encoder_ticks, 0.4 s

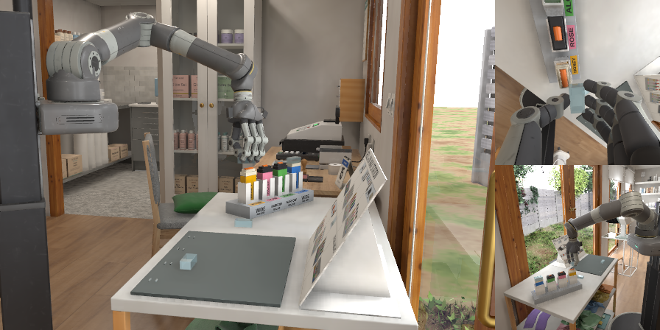R joints -54 69 -74 110 45 71 9, 564 -42 199, -2 -20 -98, 26 -95 19, 22, tips 0 -24 175, 30 18 178, 0 21 178, -30 20 177. Torso joints 892. Base. Camera -69 -1455 438, 41 90 -17, 91 -41 1
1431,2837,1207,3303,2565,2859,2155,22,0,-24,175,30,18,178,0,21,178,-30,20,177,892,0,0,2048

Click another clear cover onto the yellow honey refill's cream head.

1415,2857,1220,3253,2559,2874,2187,6,0,-8,170,30,10,176,0,13,174,-30,13,175,893,0,0,2048
